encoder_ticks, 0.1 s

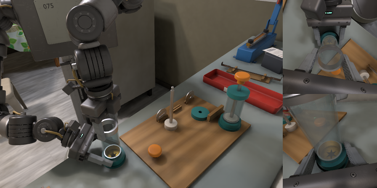R joints 30 19 -41 98 -38 -23 -139, 561 25 28, 46 80 -39, 87 -50 0, 67. L joints 116 -6 -131 82 -50 31 -136, 562 27 136, 0 0 -100, -71 70 0, 57. Torso joints 711. Camera 988 -2 544, -78 25 -58, 34 94 -5
2384,2262,1576,3168,1617,1786,470,67,3368,1985,557,2980,1480,2406,505,57,711

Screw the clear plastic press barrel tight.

2385,2262,1576,3167,1616,1787,471,60,3374,1980,545,2982,1495,2411,446,72,711
